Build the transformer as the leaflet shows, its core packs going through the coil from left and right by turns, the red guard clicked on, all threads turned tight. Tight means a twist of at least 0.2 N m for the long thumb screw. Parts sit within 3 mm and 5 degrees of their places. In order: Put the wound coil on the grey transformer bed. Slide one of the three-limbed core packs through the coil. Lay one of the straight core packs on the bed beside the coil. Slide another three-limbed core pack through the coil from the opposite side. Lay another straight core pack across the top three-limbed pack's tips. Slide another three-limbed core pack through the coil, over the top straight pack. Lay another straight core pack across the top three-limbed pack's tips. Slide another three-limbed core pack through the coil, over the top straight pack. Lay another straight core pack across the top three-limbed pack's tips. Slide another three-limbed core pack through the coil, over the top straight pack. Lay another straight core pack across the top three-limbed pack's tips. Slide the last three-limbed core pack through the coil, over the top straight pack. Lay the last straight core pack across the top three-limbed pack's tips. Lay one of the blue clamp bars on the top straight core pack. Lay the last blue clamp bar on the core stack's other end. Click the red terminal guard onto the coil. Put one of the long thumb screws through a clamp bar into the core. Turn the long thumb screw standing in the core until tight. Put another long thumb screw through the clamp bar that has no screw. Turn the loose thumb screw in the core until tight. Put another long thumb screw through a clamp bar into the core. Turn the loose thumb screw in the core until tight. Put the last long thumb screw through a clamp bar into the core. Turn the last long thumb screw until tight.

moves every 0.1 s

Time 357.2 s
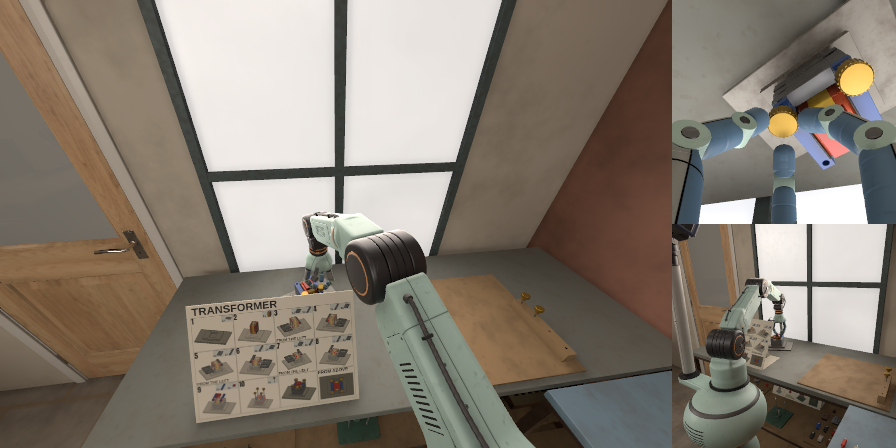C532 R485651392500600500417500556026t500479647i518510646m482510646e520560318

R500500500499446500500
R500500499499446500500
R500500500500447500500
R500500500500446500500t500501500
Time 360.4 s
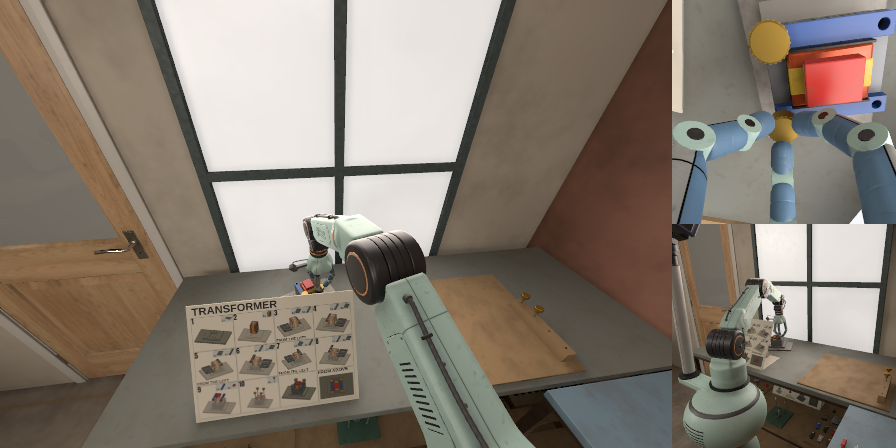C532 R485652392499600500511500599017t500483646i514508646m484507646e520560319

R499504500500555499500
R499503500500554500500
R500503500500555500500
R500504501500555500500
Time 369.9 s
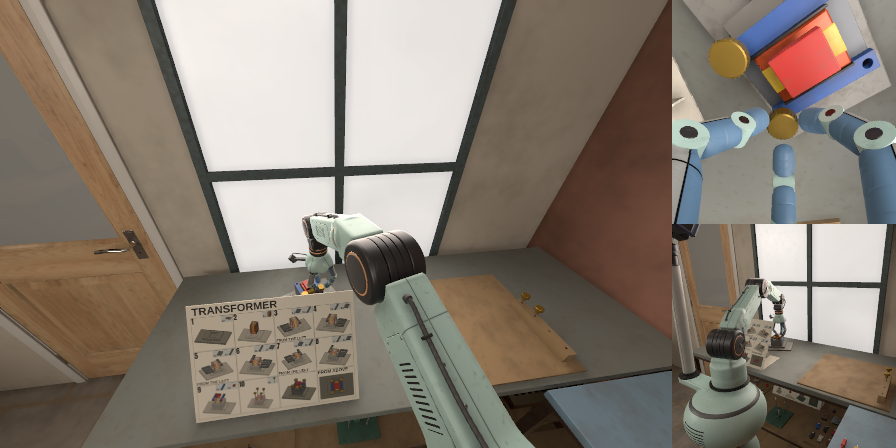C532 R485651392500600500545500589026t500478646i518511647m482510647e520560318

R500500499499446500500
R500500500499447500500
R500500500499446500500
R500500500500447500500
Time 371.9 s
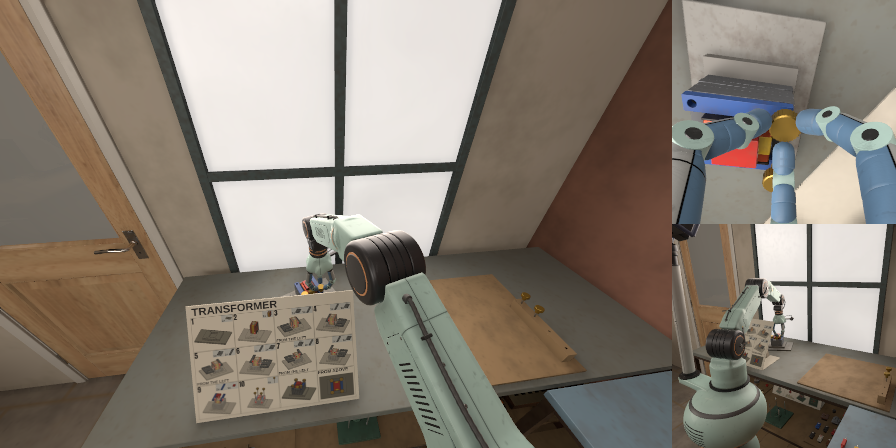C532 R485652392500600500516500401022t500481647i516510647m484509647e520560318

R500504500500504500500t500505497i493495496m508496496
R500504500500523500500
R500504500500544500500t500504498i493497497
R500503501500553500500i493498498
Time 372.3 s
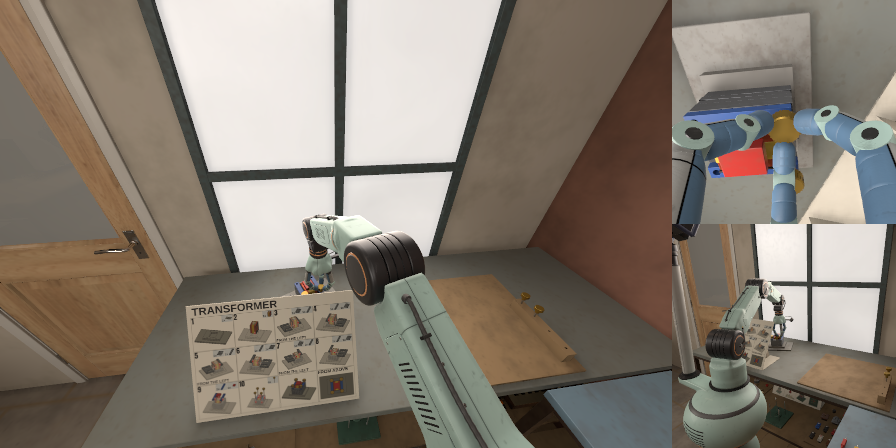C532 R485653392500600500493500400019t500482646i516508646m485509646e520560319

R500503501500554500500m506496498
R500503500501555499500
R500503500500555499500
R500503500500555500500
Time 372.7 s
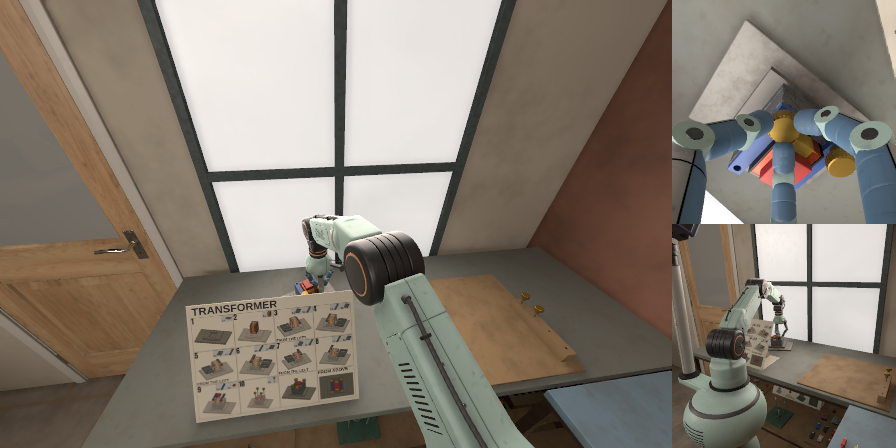C532 R485653392501600500423501437019t500482646i516508646m485508646e520561319

R500503500500555500500
R500503500500555500500
R499503500500555500500
R499503500500554499500
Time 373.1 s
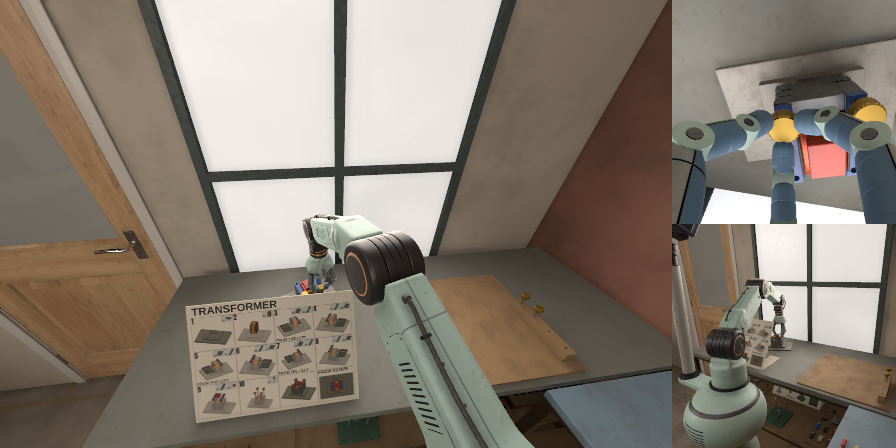C532 R485653392500600500401500514019t500482646i516508646m485508646e520561319

R500503500500554499500
R500503500501555500500
R499503500501555500500
R499503500500555500500
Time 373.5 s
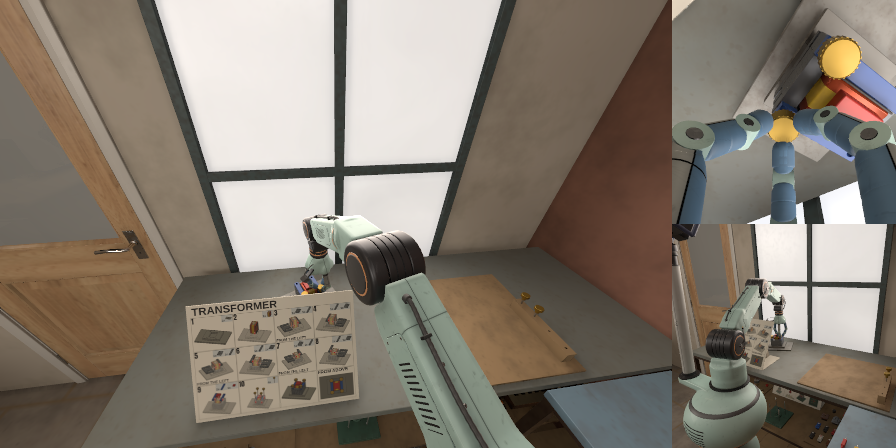C532 R485653392500600500451500587019t500482646i515508646m485508646e520560319

R499503500500555500500
R499503500500555500500t500505498i493500498
R499503500500555500500
R499503500500556500500
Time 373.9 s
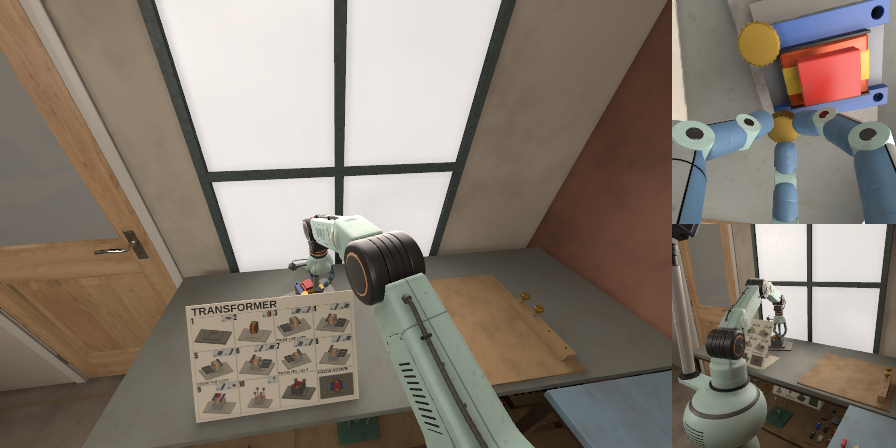C532 R485653392500600500520500598018t500482646i515508646m486510647e520560319

R499504500500556500500m505492496
R500504500500554500500
R500503500500555500500i495501499m504489496
R499503500500555499500
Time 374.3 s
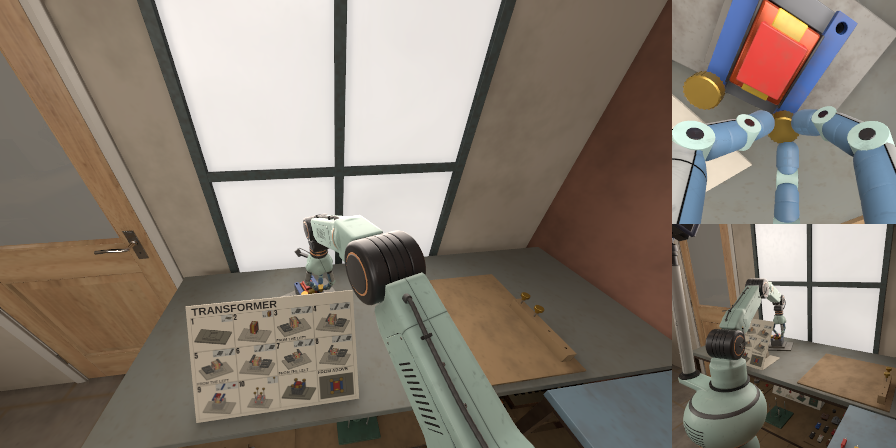C532 R485653392499600500591501542017t500483646i514507645m487511646e520560319

R499504500500555499500i494502499
R499504500500556500500
R499504500500555500500
R499505500500555500500
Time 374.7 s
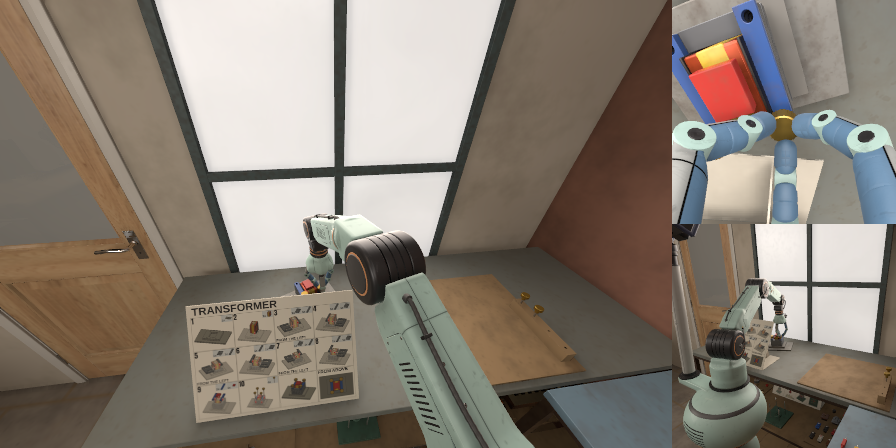C532 R485652393500600500593500462014t500485645i512509645m488509645e520560319

R499505501501551499500i497499498m501493498
R498505501500532499500i497496498m503496499
R498506501500512500500
hold
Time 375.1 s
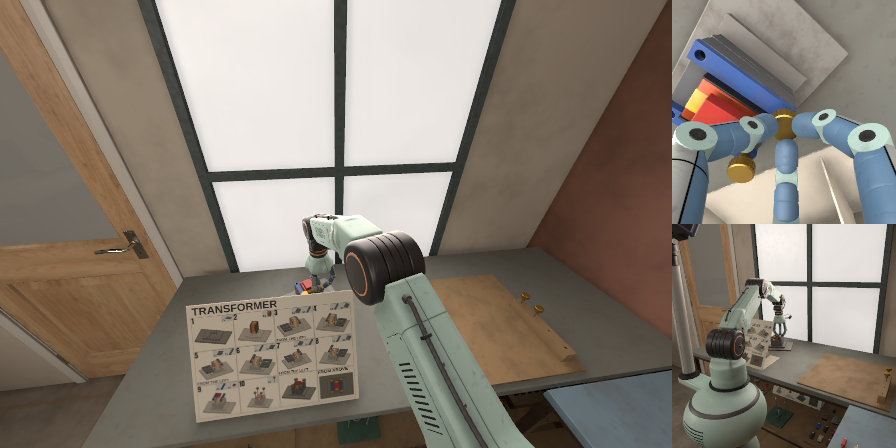C532 R485652392500600500564500423013t500486644i513508645m489509645e520560319

hold
R499500501
R500495501500498500500t500498501i499499499m500497500
R500495502500482500500t500494502i504502501m495500501
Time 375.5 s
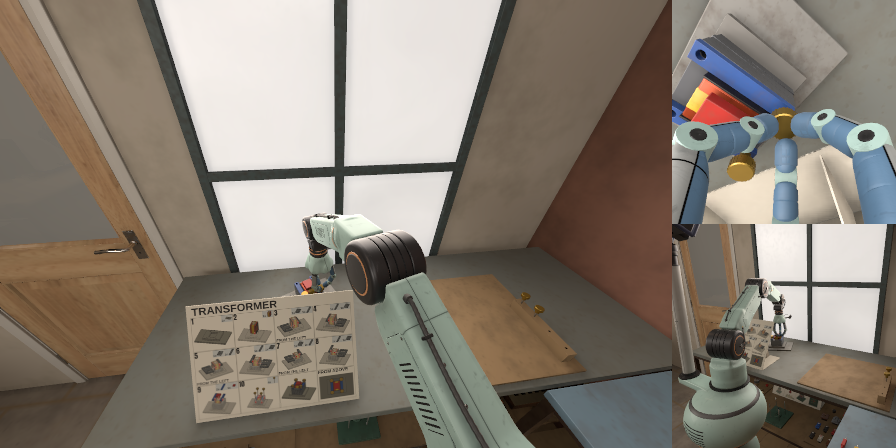C532 R485652392500600500565500424012t500487644i513508645m489509645e520559318

R500497501500465500500t500491502i508504502m492503501
R500500500500458500500
R499500500499456500500m495503501
R500500500499455500500
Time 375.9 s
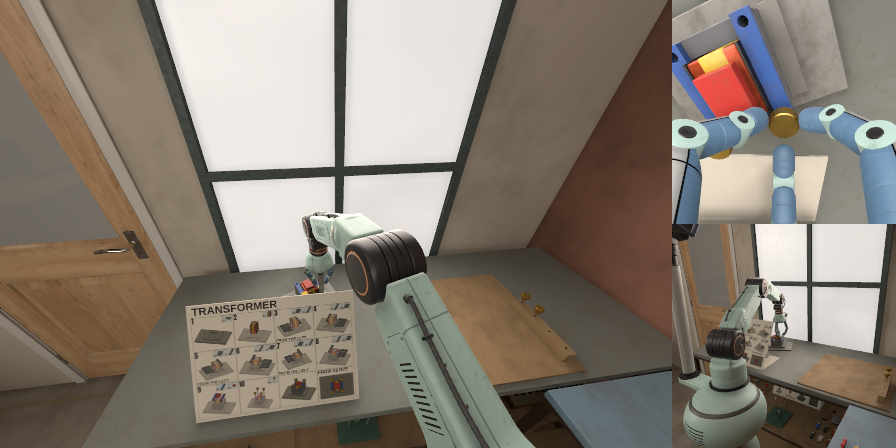C532 R485651392500600501594500466027t500478646i519511646m482510646e520560318

R500501500500456501500
R500500500500456501500
R500500500500457500500
R500500500499456500500
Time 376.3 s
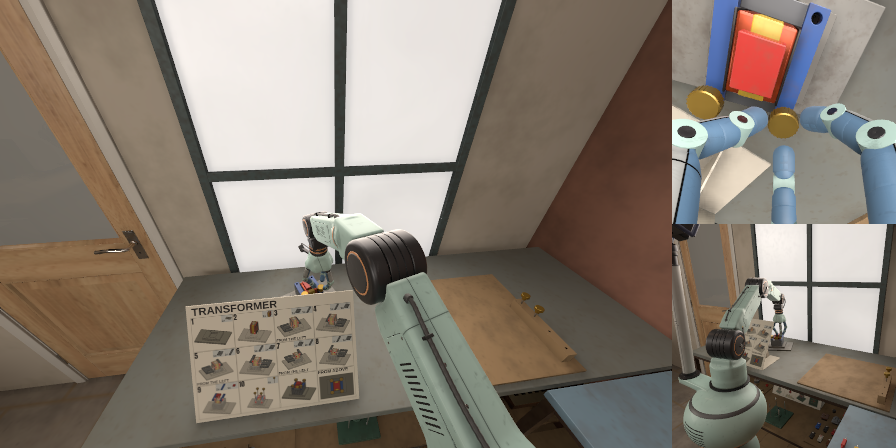C532 R485651393500600501592500540029t500477646i520511647m481511646e520559318

R500500499499455500500
R500500500500456500500
R500501500500460500500
R500506500500476500500
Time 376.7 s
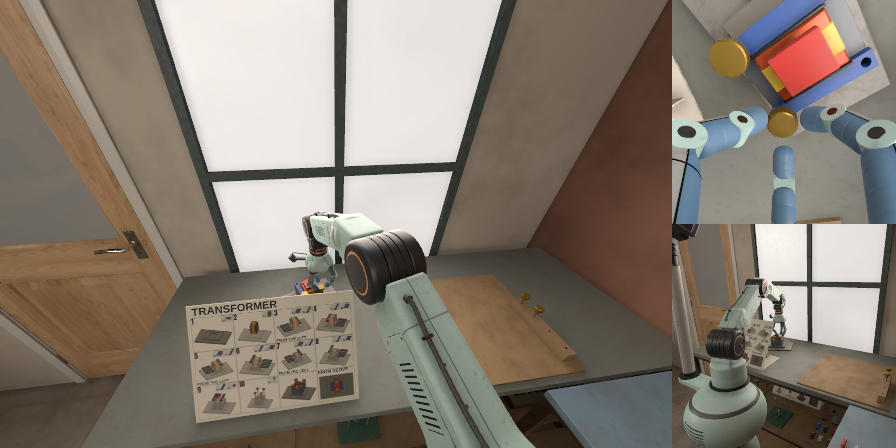C532 R485651392500600500548500588029t500477646i520511647m481511647e520559318

R500511500500491500500
R500510500
R500507500
hold
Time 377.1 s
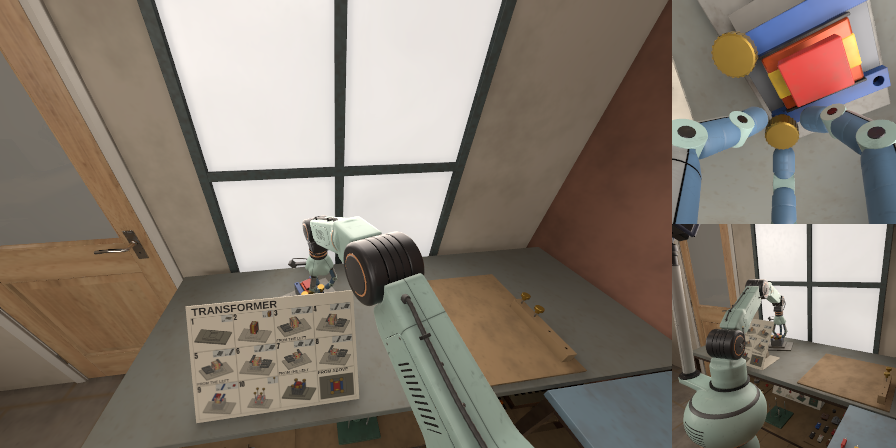C532 R485655392500600500541500591029t500477646i520511647m481511647e520561319

Rt500505500i495498500m504498500
hold
Rt500505500i495497500m504498500
Rt500499500i495497500m501500500
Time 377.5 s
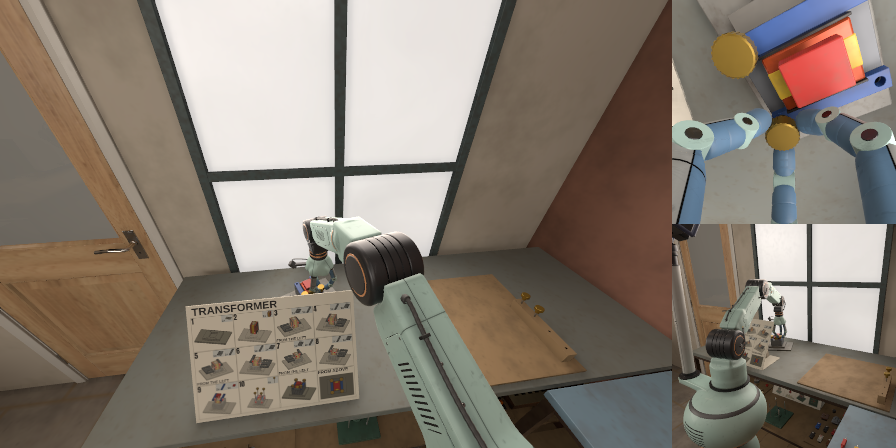C532 R485655392500600500541500591022t500481647i516509647m483510647e520561319

Rt500501499i499499499m501499499
Rt500513494i486492492m515491492
Rt500524488i474485482m527484482
Ri474485482m527484482
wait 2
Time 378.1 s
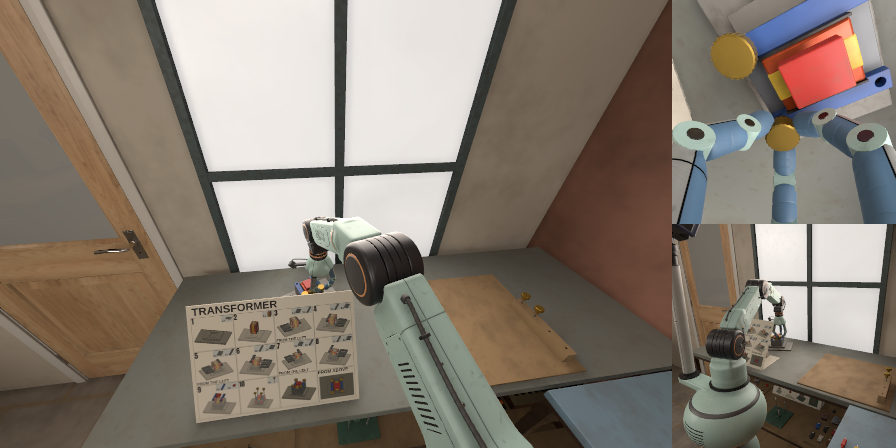C532 R485655392500600500541500591018t500483646i513508646m485509646e520561319

R500499500500508500500t500522488i475485482m526484482
R500499500500516500500i474485481m527483481
R500500500500518500500
R500499500500518500500t500525485i469484477m528480477
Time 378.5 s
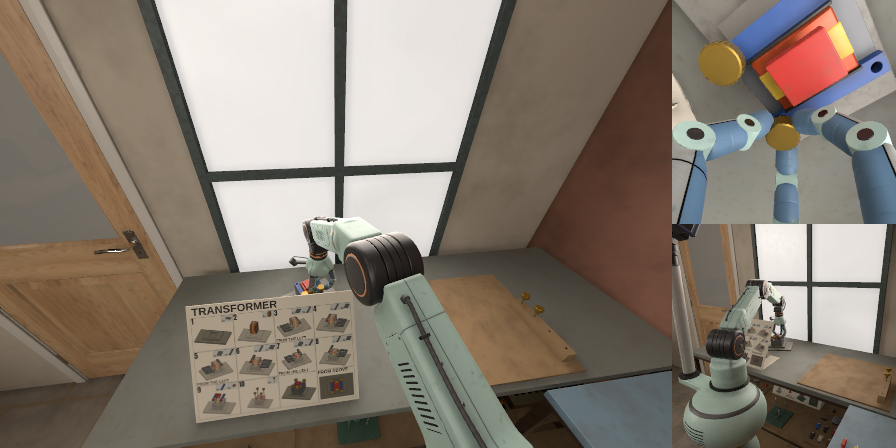C532 R485655392500600500557500582018t500483646i515506646m486511646e520561319

R500499500500519500500t500528483i466484473m530477474
R500499500500518500500t500529482i464484471m530476473
R499499500500514500500
R499499500501509500500
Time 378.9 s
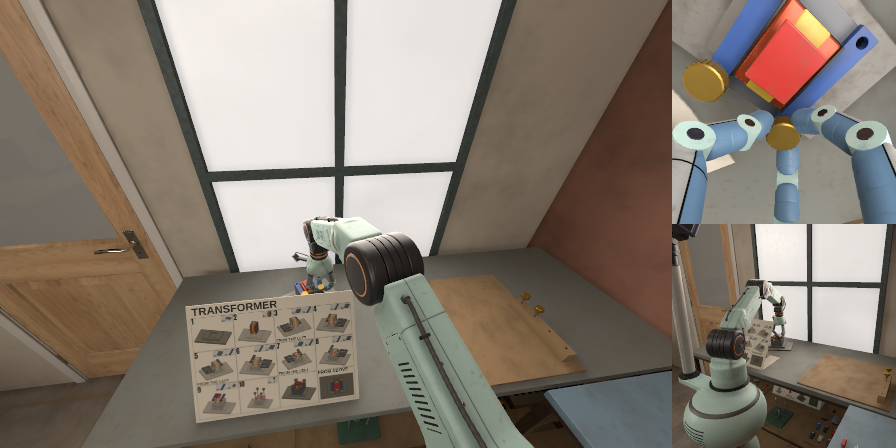C532 R485655392500600500575500566018t500483646i515506646m487511646e520561319

R499499500501507500500
R499499500500507500500i464485471m530475473
R499499500500506500500
R500499500500506500500
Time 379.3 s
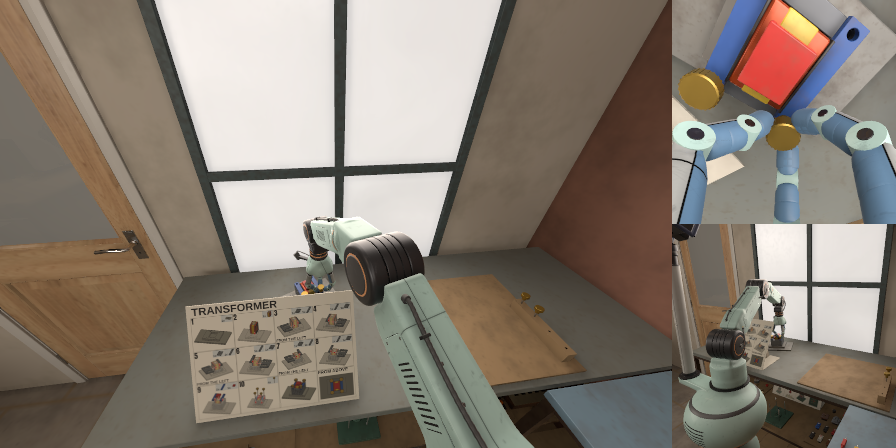C532 R485655392500600500581500558018t500483646i515506646m487511646e520561319

R499499500500507500500i463485471m529474473
R499499500500507500500
R499499500500506500500
R499499500500506500500i463486471m529473473
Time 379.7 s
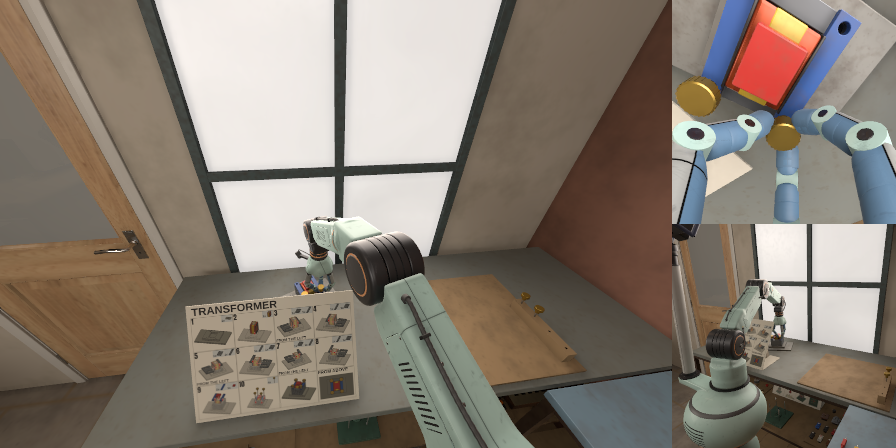C532 R485655392500600500586500550018t500483646i515507646m487511646e520561319

R499499500500507500500
R499499500500507500500
R499499500500507500500
R499499500500507500500m528472472
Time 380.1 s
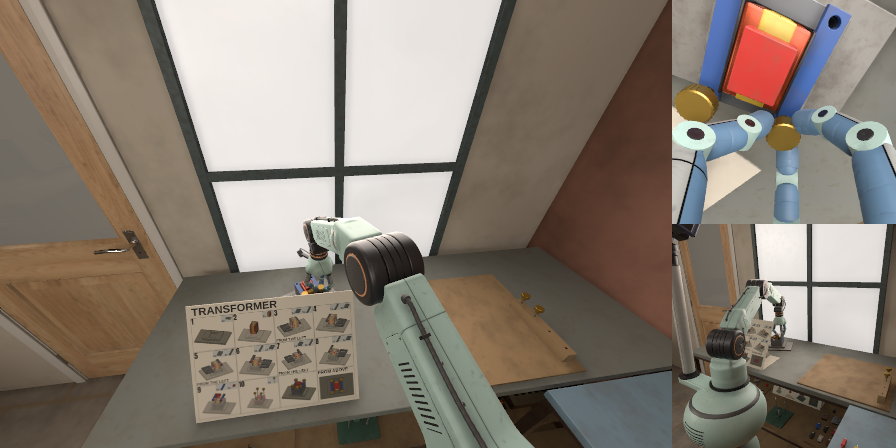C532 R485655392500600500591500541018t500483646i515507646m487511646e520561319

R499499500500506500500
R499499500500506500500
R500499500500507500500
R500499499500506500500i467483473m533476472
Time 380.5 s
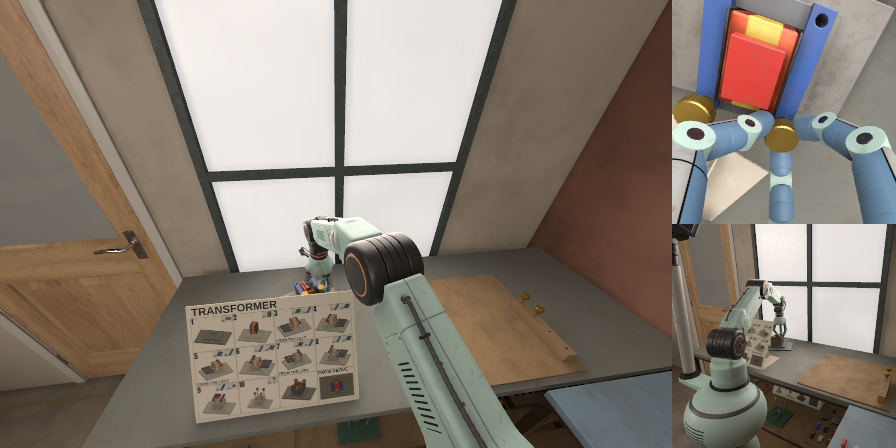C532 R485655393500600500594501533018t500483646i511510645m482507646e520561319

R500499498500504500500
Ri470481474m535479472
hold
hold
R500500499i471480474
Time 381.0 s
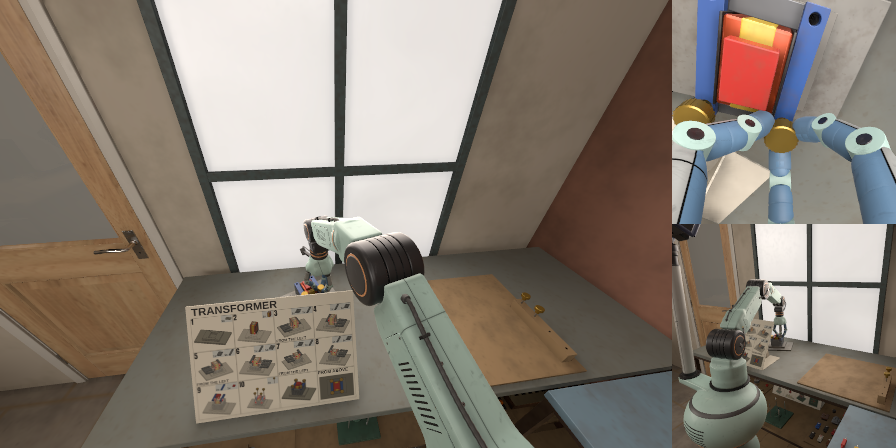C532 R485655393499600500596501528018t500483646i510510645m482507646e520561319

hold
Rm536480472
hold
R500500500500500500500
